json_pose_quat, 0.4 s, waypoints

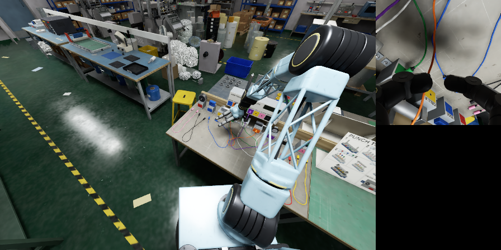R 695 -188 150, 20 11 -97, -24 97 6, 15, tips 0 -20 158, 30 124 157, 0 18 160, -30 125 157. Base. Camera 18 199 901, 65 -3 -76, -5 -100 0
{"arm": {"position": [0.695, -0.188, 0.150], "rotation": [0.105, -0.117, 0.987, 0.043], "gripper": 0.015, "thumb": [0.000, -0.020, 0.158], "index": [0.030, 0.124, 0.157], "middle": [0.000, 0.018, 0.160], "ring": [-0.030, 0.125, 0.157]}, "base": [0.000, 0.000, 0.000]}

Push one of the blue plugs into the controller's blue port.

{"arm": {"position": [0.759, -0.123, 0.139], "rotation": [0.101, -0.230, 0.967, 0.049], "index": [0.030, 0.125, 0.157], "middle": [0.000, 0.017, 0.160], "ring": [-0.030, 0.124, 0.157]}}
